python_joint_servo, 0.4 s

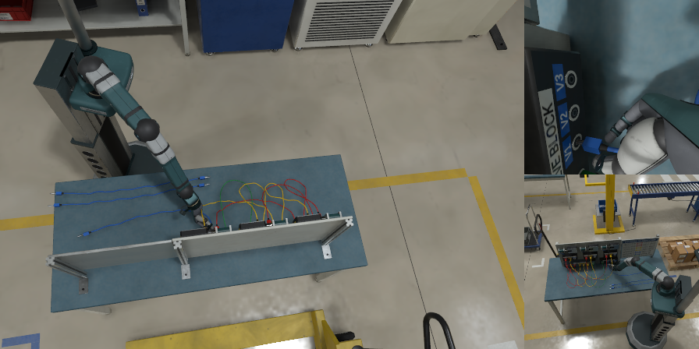R joints 35 89 63 -16 167, 651 -427 951, 88 -45 -16, -22 -7 -97, 11, tips 16 29 124, 15 65 125, 7 44 74. Torso joints 936. Base. Camera 773 -864 2802, 3 38 -92, 98 19 11
arm.servo_j([0.616, 1.549, 1.104, -0.287, 2.907])
arm.gripper.move(0.011)
arm.move_thumb(0.016, 0.029, 0.124)
arm.move_index(0.015, 0.065, 0.125)
arm.move_middle(0.007, 0.044, 0.074)
torso.move(0.936)
base.move(0.000, 0.000, 0.000)

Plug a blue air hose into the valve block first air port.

arm.servo_j([0.616, 1.549, 1.104, -0.285, 2.906])
arm.gripper.move(0.004)
arm.move_thumb(0.015, 0.032, 0.124)
arm.move_index(0.015, 0.059, 0.125)
